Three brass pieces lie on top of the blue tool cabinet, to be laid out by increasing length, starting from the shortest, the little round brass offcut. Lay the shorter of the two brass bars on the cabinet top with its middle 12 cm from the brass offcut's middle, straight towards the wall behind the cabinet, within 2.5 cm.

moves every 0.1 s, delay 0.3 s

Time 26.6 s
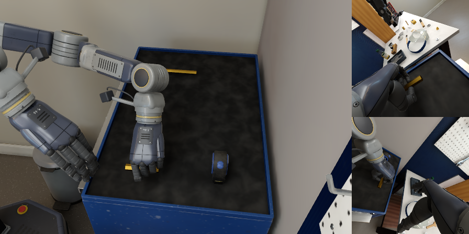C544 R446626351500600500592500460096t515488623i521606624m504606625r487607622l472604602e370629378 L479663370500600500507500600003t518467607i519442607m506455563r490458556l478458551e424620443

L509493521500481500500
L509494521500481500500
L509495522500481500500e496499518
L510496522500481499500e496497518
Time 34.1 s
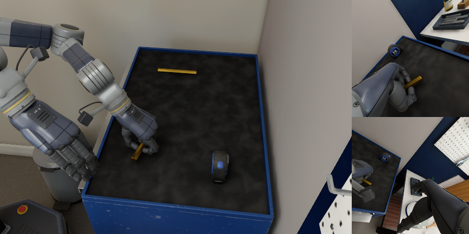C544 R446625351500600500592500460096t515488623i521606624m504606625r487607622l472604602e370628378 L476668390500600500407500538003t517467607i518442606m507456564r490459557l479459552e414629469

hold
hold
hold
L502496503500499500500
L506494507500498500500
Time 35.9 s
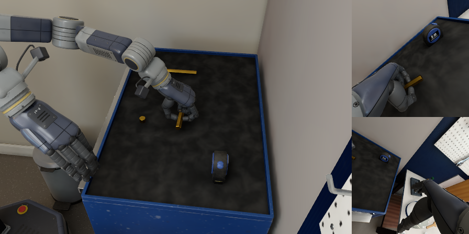C544 R446626351500600500592500460096t515488623i521606624m504606625r487607622l472604602e370628378 L503668419500600499401500513003t517467607i518442606m507455563r490457556l478458551e415625471

hold
hold
hold
L498499500t501492496i501507497
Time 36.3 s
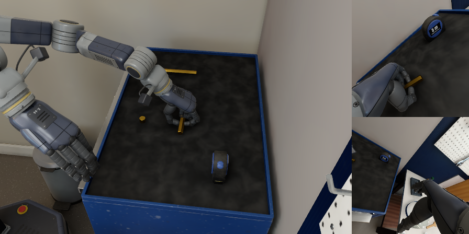C544 R446625351500600500592500460096t515488623i521606624m504606625r487607622l472604602e370629378 L504673419500600500401500512003t517467607i518442607m507455563r490457556l478458551e415627471

Lt500497499i500503499
Lt500501500i500499500
Lt500502500i500498500
Lt500503500i500497500
Lt500504500i500497500
Lt500507501i499493499m500501505r500502504l500500503
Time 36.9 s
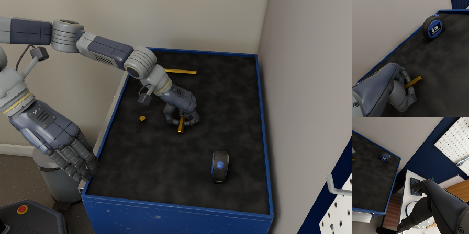C544 R446625351500600500592500460096t515488623i521606624m504606625r487607622l472604602e370628378 L504673419500600500401500512004t517467607i518441608m507455563r490457556l478458551e414627471

Lt500504500i499495500m500502507l500501503
Lt500501500m500501509r500502507l501502506
Lt500499499l500501504
Lm500499504r500500502l500500503
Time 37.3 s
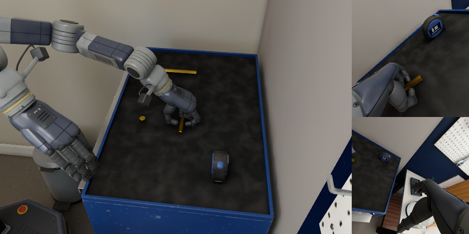C544 R446626351500600500592500460096t515488623i521606624m504606625r487607622l472604602e370629378 L504673419500600500401500512011t517472607i518436608m507456564r490457556l478458551e414627471

Lr500500502l500500502
Lr500500502
hold
Lr500500502l501500501
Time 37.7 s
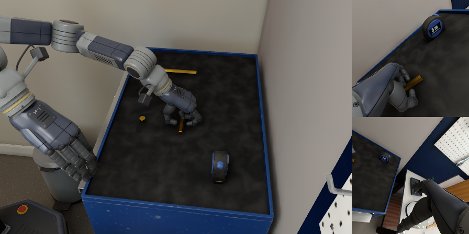C544 R446625351500600500592500460096t515488623i521606624m504606625r487607622l472604602e370629378 L503673419500600500401500512014t517473606i517433608m507456573r490459563l478460557e414627471

L499498499t499504500i499496500
L499493499t498510502i498488501r500501501
L497485500t498514506i498486505l500501501
L494474500
L490465501t499506503
L482459502e500483512
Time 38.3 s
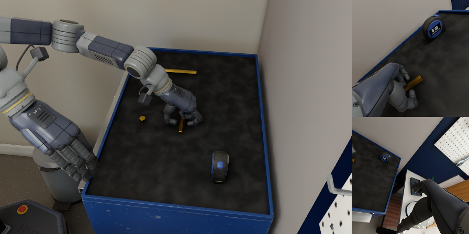C544 R446625351500600500592500460096t515488623i521606624m504606625r487607622l472604602e370629378 L504672419500600500401500512017t517475606i517431608m507456574r490459566l479460559e415626471

L474456503
L470461504
L470469503
L477479502
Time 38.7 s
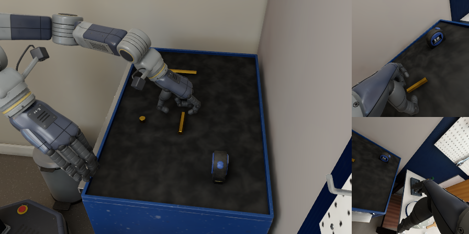C544 R446626351500600500592500460096t515488623i521606624m504606625r487607622l472604602e370628378 L501660420501600500401501512036t515488612i515418613m507456574r490460566l479461560e415621475

L485487501
L492494500
hold
hold
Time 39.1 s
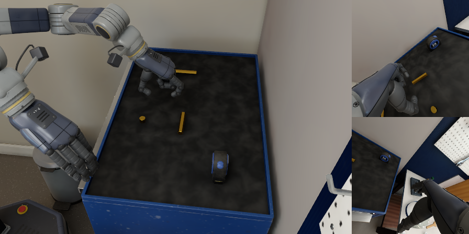C544 R446625351500600500592500460096t515488623i521606624m504606625r487607622l472604602e370628378 L488644422501600500401501512036t515488612i515418613m507456574r490460566l479461560e412618481

hold
hold
hold
hold
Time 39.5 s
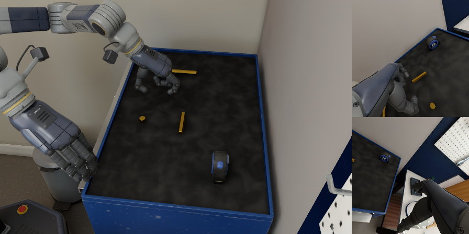C544 R446626351500600500592500460096t515488623i521606624m504606625r487607622l472604602e370628378 L486643422500600500401500512036t515488612i515418613m507456574r490460566l479461560e411617482

hold
hold
hold
hold
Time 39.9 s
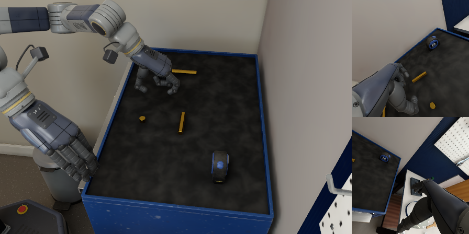C544 R446625351500600500592500460096t515488623i521606624m504606625r487607622l472604602e370628378 L486643422500600500401500512036t515488612i515418613m507456574r490460566l479461560e411617482

hold
hold
hold
hold
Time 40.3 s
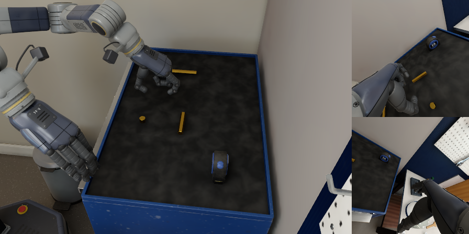C544 R446625351500600500592500460096t515488623i521606624m504606625r487607622l472604602e370628378 L486643422500600500401500512036t515488612i515418613m507456574r490460566l479461560e411617482

done
